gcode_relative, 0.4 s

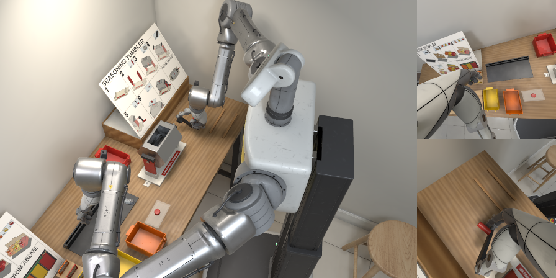R 423 -437 67, 70 -10 -70, -71 -10 -70, 83, tips 11 3 134, 26 103 136, 7 102 135, -11 46 60. L 509 174 338, -51 -11 -85, -83 -21 53, 104, tips 6 35 118, 25 -136 118, 6 -136 118, -11 -137 114. Base. Camera 94 714 1499, 12 -59 -80, -98 -19 0

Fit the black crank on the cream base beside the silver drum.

T1 G91 G1 X6.2 Y7.8 Z9.9 A-0.5 B-19.7 C-3.6 S68.5
